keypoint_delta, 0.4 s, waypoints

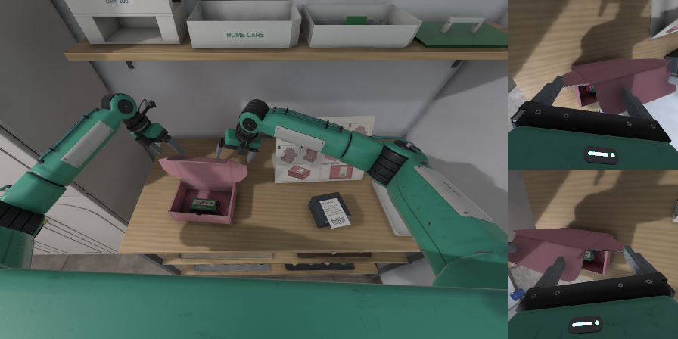R -73 530 468, -36 93 10, 93 34 16, 107. L -314 529 495, 37 93 2, 87 -34 -35, 107. Base. Head 2 52. Camera 778, 0 79 61, 100 0 0

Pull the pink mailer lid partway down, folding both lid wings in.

R499499498500500501500499500 L499499499500501501500500500 B500500500 E500500
